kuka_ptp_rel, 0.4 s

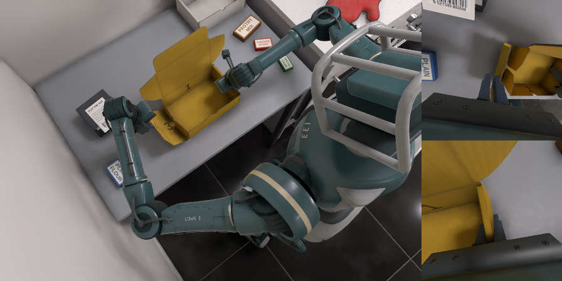R joints 72 21 -100 97 -139 75 -89, 499 -46 25, 48 -4 -88, -6 -100 1, 9. L joints 55 49 -47 87 80 -96 26, 499 285 121, -2 -26 -97, -6 -97 26, 8. Torso joints 422. Base. Camera 62 410 1121, 25 -23 -94, -67 -74 1

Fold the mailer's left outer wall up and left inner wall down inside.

R: GRIP(0.0)
L: PTP_REL {A1 1.39, A2 -3.64, A3 0.12, A4 3.34, A5 0.23, A6 -1.13, A7 6.59}
L: GRIP(44.1)
